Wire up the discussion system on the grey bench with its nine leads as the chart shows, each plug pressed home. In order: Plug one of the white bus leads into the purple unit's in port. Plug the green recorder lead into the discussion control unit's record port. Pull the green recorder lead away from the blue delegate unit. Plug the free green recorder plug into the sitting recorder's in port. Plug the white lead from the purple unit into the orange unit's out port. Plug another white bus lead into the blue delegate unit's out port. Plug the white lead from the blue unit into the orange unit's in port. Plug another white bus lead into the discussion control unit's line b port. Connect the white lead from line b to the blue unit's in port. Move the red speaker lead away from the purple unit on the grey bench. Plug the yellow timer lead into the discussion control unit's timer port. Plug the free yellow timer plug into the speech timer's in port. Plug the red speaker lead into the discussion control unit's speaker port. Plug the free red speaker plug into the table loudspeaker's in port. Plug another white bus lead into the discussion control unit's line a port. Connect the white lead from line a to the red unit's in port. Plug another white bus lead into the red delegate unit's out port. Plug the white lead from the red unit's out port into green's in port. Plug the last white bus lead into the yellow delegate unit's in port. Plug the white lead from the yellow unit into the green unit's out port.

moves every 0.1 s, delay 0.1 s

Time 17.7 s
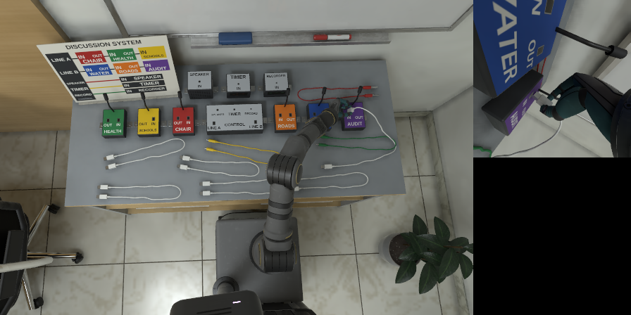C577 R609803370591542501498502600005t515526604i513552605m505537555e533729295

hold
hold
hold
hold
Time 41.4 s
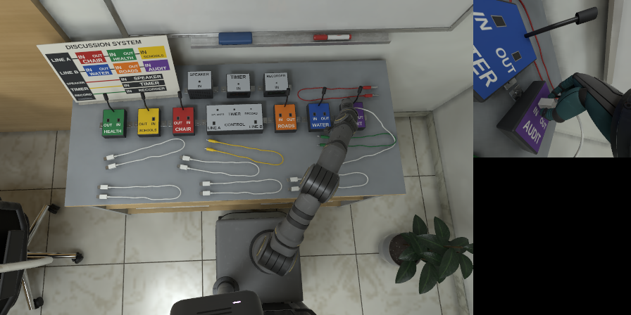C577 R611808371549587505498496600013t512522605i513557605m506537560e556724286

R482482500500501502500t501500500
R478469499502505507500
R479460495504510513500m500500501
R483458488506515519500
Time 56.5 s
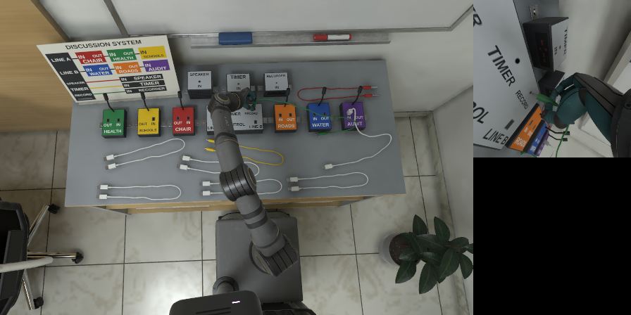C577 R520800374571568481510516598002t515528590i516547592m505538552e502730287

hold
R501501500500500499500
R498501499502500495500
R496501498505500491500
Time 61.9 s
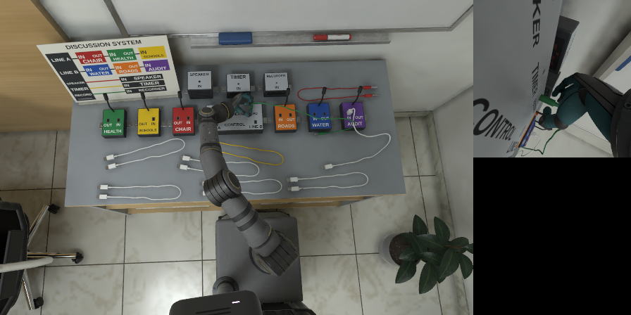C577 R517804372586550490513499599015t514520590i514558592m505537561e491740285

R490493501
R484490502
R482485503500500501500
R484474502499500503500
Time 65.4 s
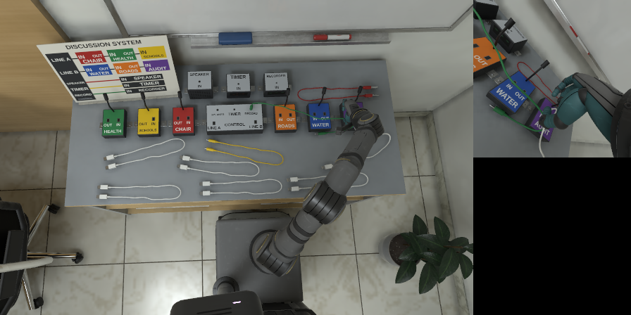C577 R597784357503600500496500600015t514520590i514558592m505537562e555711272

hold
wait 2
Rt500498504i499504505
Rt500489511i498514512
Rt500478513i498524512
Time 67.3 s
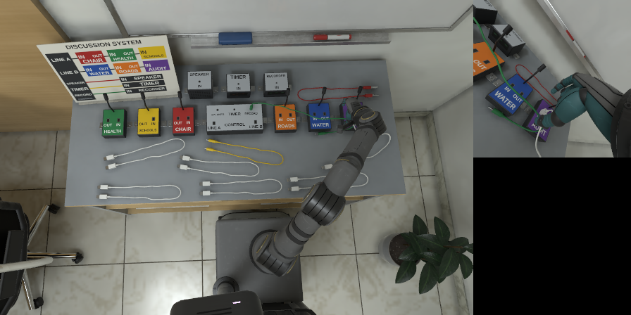C577 R596779358504600500496500600035t513507605i513573605m505537562e554710271

R500511501t499500500i500497500
R500505500t500509499i501491499m500500499
Rt500499500i500498500m500500501
Rt500503500i499496500m500500501
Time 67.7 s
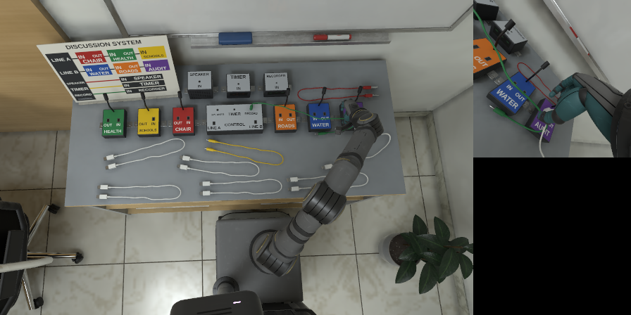C577 R596784358503600500496500600021t513516605i513562605m505537562e555711272

Rt500507499i500493499m500500501
Rt502522494i503479494m500500497
R500501501t500501500i500499500m500500499
R501505501i499507502m500500501
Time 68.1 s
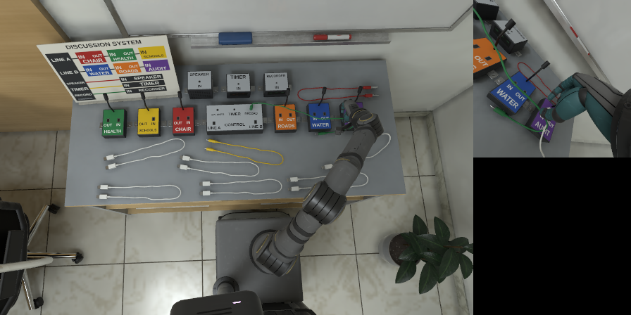C577 R596784357503600500496500600006t513526603i514551604m505537562e555711272

R501511502
R502518502m500500501
R501523502
R501521502
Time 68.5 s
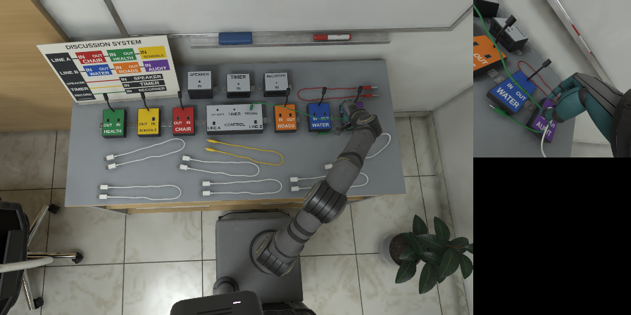C577 R597787358504600500496500600014t513521604i513558605m505537563e556712273

R500517502
R500511501500499500500
R500507501
hold
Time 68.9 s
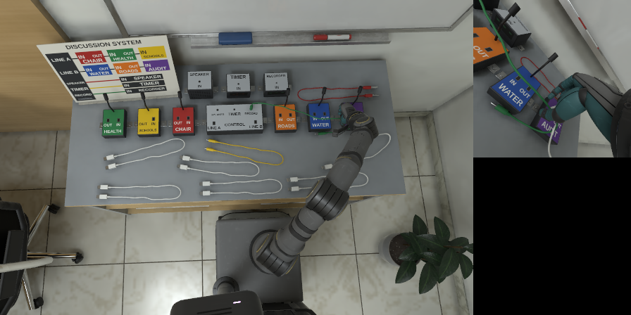C577 R597793359503600500495500600014t513520604i513558606m505537563e558714275

hold
hold
Rt500503500i500497500
Rt500505500i500494500
Rt500505500
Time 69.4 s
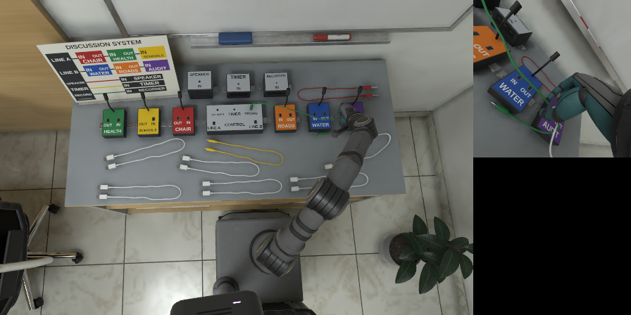C577 R597794359503600500495500600012t513522604i513557606m505537563e558714275

Rt500504500i500494500
Rt500504500i500494500
Rt500504500i501494500
Rt500504500i501493500
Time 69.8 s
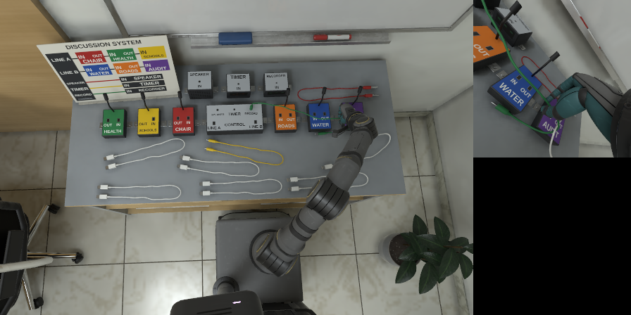C577 R597794359503600500495500600003t513527604i513549606m505536563e558714275

Rt500504500i501494499
Rt500504500
Rt500504500i501495498
Rt500505500
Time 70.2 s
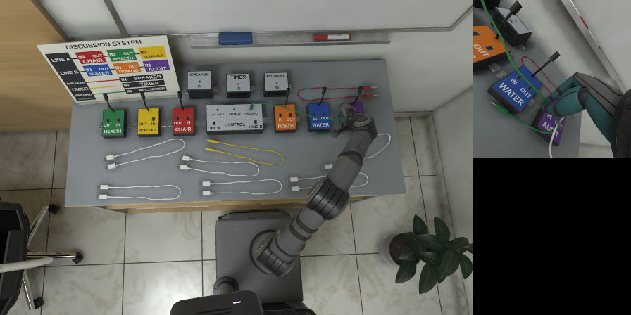C577 R597794359503600500495500600000t513531605i514544605m505536563e558714275

Rt499505500
Rt500504499i500498500
Rt501509497i501492498m500500498
Rt501514495i502487495m500500497
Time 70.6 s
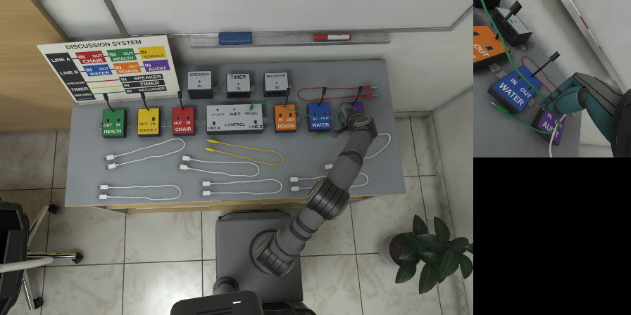C577 R597794359503600500495500600000t513533605i514544606m505536563e558714275

Rt501515494i502486494
Rm500500497
hold
Rm500500497
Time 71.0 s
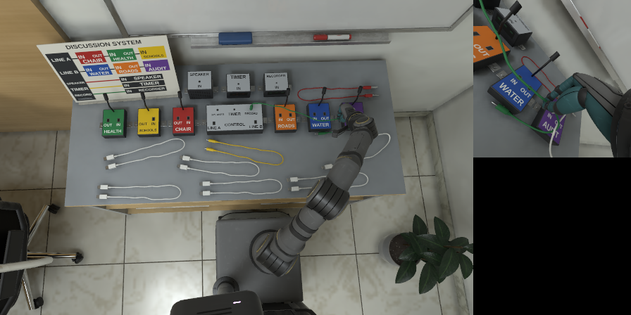C577 R597794359503600500495500600000t514534604i518542605m505537559e558714275

Rt500513495i498488495
Rm500500497
hold
Rm500500498
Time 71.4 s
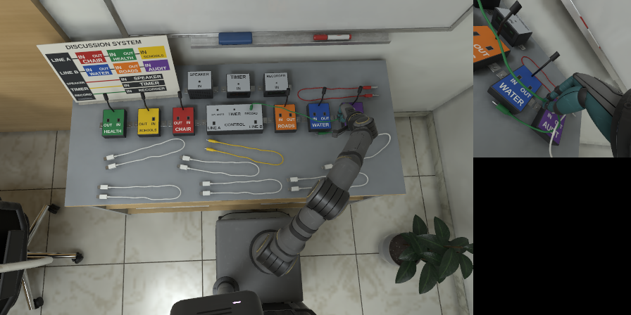C577 R597794359503600500495500600000t514534604i519541605m505537556e558714275

Rm500500498
Rm500501498
hold
R497499498
R492497496
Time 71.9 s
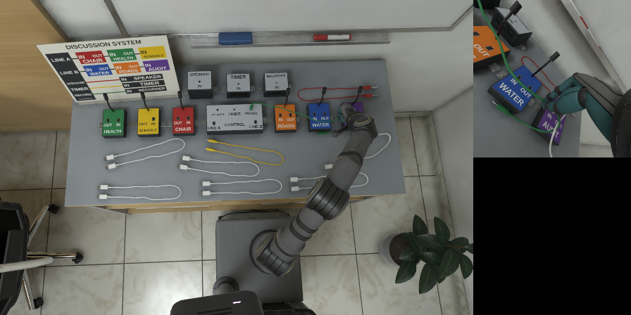C577 R597794359503600500495500600000t514534604i519541605m505537553e558714275

R485494493
R478491491
R472487489
R467484487
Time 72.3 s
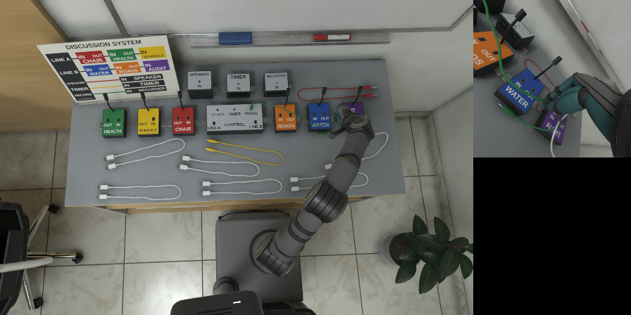C577 R593793357504600500495500600000t514534604i519541605m505538553e556711272

R464481485
R463480484
R463478484
R463477484
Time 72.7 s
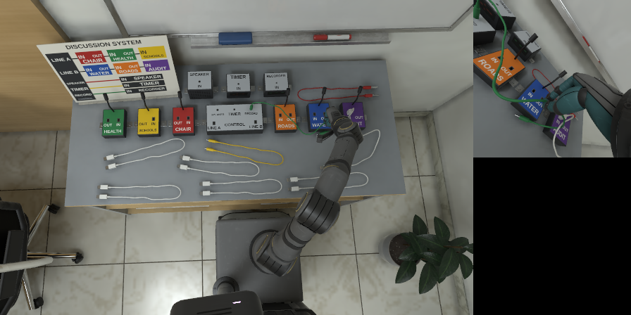C577 R581787351504600501495500600000t514534604i519541605m505538553e548704265

R464475485
R465474485
R466473486
R467472486
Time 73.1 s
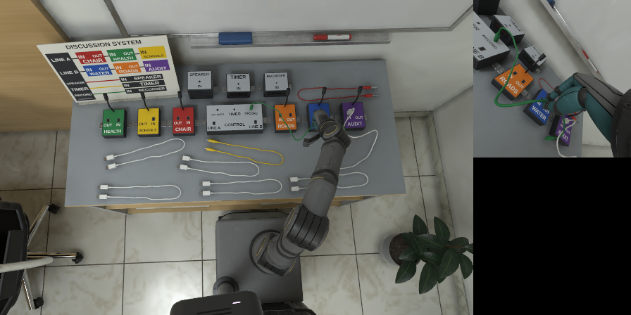C577 R568778346504600501495500600000t514534604i519541605m505538553e540699255

R469470487
R470468487
R472466488
R474464488
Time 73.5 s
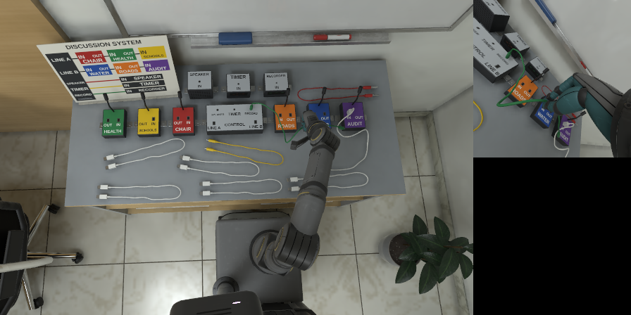C577 R557768341504600501495500600000t514534604i519541605m505538553e534697245

R478465491
R483468493
R489475495499501500500
R493481497
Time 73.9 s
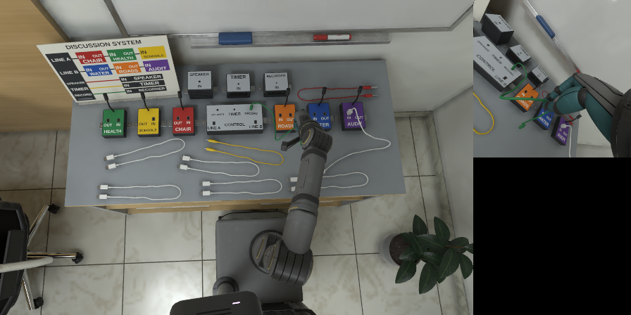C577 R549756337504600500495500600000t514535604i519541605m505538553e530697237

R496487499
hold
hold
hold
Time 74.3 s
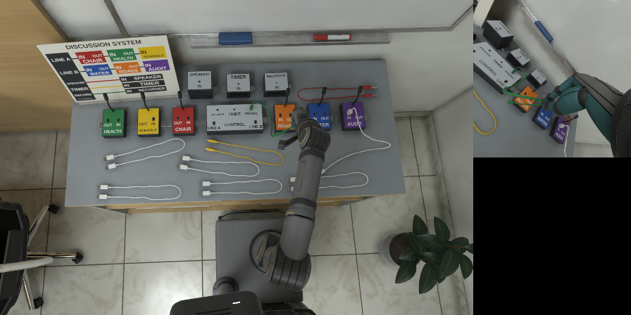C577 R546751336504600500496500600000t514535604i519541605m505538553e529697235

hold
R501500500
hold
hold
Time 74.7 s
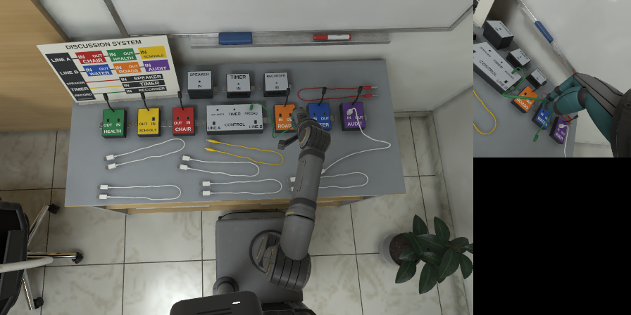C577 R546751336504600500496500600000t514535604i519541605m505538553e529697235

hold
hold
hold
hold
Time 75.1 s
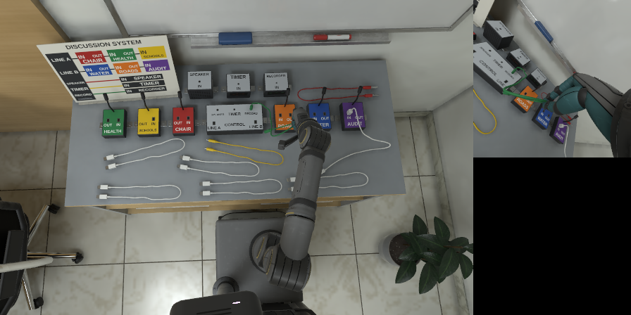C577 R546751336504600500496500600000t514535604i519541605m505538553e529697235

hold
hold
hold
hold
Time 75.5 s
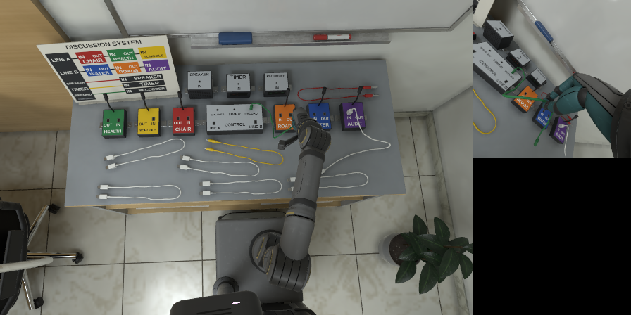C577 R546751336504600500496500600000t514535604i519541605m505538553e529697235

hold
hold
hold
hold
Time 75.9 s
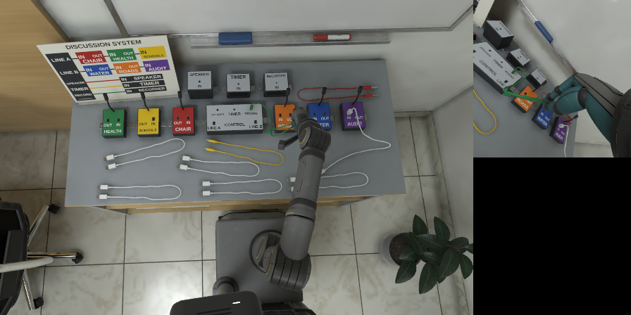C577 R546751336504600500496500600000t514535604i519541605m505538553e529697235

hold
hold
hold
hold
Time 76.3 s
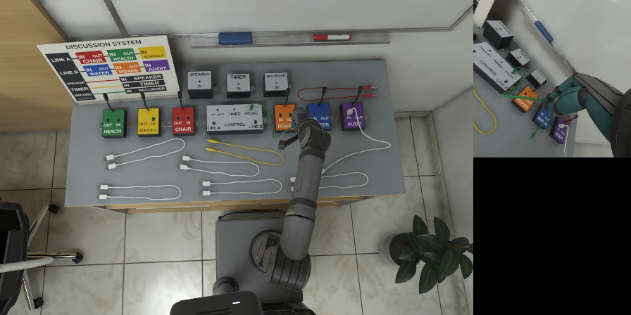C577 R546751336504600500496500600000t514535604i519541605m505538553e529697235

hold
hold
hold
hold
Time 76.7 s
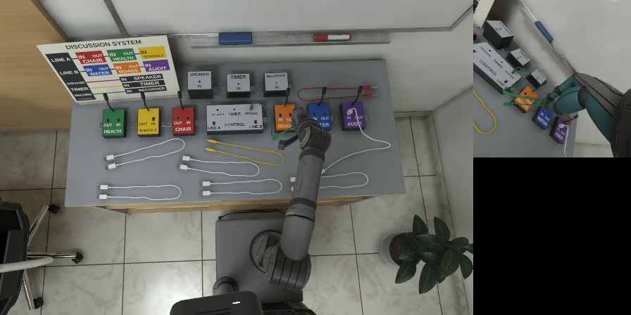C577 R546751336504600500496500600000t514535604i519541605m505538553e529697235

hold
hold
hold
hold
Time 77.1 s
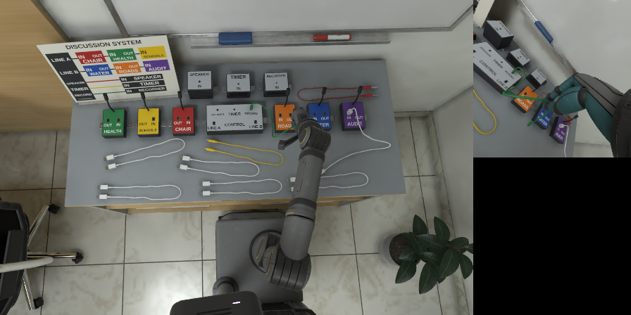C577 R546751336504600500496500600000t514535604i519541605m505538553e529697235

hold
hold
hold
hold
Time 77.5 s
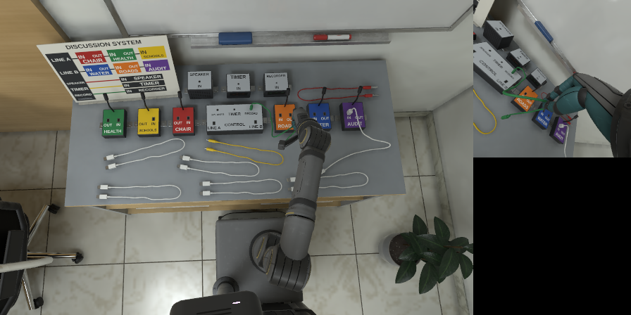C577 R546751336504600500496500600000t514535604i519541605m505538553e529697235

hold
hold
hold
hold
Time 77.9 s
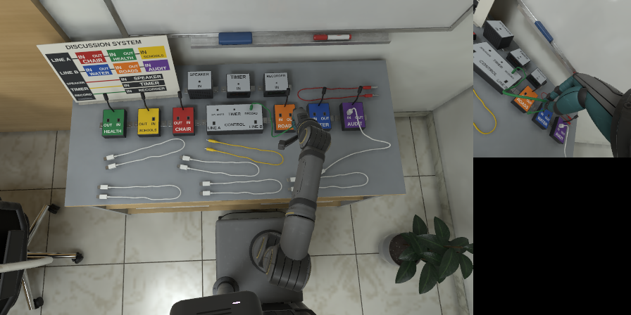C577 R546751336504600500496500600000t514535604i519541605m505538553e529697235

hold
hold
hold
hold
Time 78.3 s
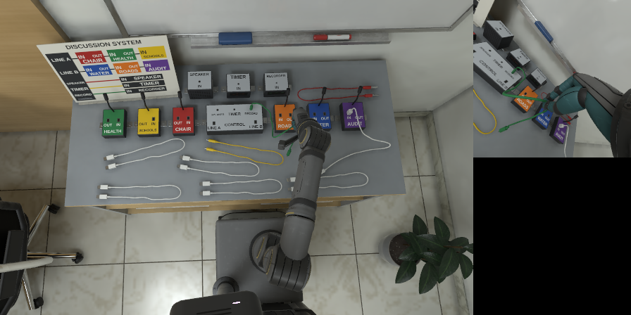C577 R546751336504600500496500600000t514535604i519541605m505538553e529697235

hold
hold
hold
hold
